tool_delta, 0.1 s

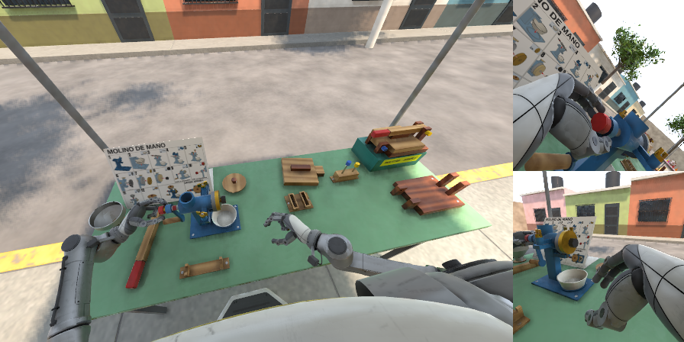R 56 638 250, -69 72 3, -32 -34 88, 46, tips 13 19 134, 26 82 135, 7 82 136, -11 43 71. L -362 592 316, 99 0 14, 14 20 -97, 39, tips 14 -23 134, 26 -78 135, 7 -79 136, -11 -44 70. Base. Head -12 49. Camera 760, 0 75 66, 100 0 0

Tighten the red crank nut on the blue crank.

R500500500500500500501t500500500r500501500 L500499497487506460499t500500500i500499500m500500500r500500500 B500500500 E500500
